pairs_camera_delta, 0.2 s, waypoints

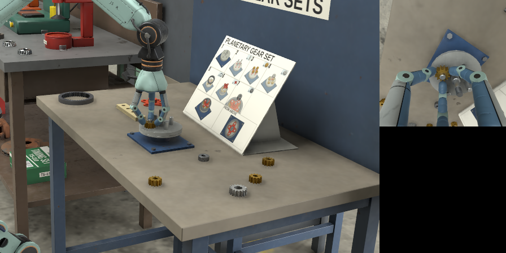R -114 -21 1770, -5 95 32, 87 -12 49, 30, tips 0 -24 146, 20 11 146, -20 11 146. Base. Camera 619, 5 -95 -32

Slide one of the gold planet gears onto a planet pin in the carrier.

position x=+0 y=-1 z=+0 rotation rx=-0.1 ry=-0.1 rz=+0.1 grip=+2 thumb thumb_x=+0 thumb_y=+0 thumb_z=+0 index index_x=+0 index_y=+0 index_z=+0 middle middle_x=+0 middle_y=+0 middle_z=+0
